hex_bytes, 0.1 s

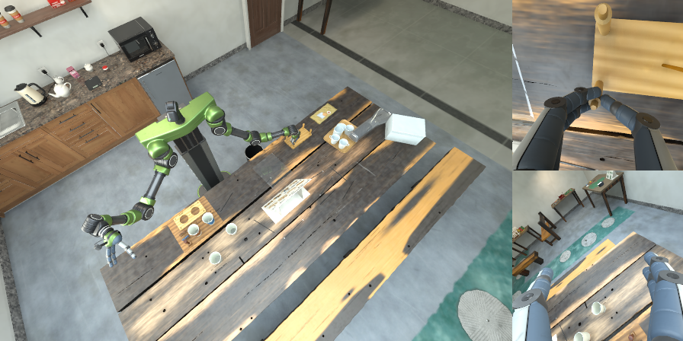R -731 1100 92, 37 51 -78, -91 37 -19, 126, tips 0 -75 146, 12 74 147, -12 74 147. L 264 1756 1209, -6 100 -7, 78 9 62, 3, tips 0 11 143, 12 -4 144, -12 -13 147. Base. Camera 1850, -6 89 46, 100 6 0

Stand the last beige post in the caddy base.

8008008008008008000008008008008008008008008008008007FB81A800800800FFF800800800800800800800800800800800800
